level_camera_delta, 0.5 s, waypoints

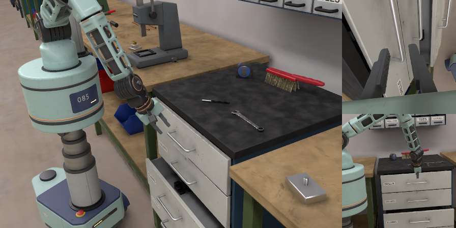R -61 643 1135, 48 86 18, -76 51 -40, 28. Camera 773, -3 45 89, 100 6 0

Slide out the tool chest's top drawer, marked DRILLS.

R528547504511498491500
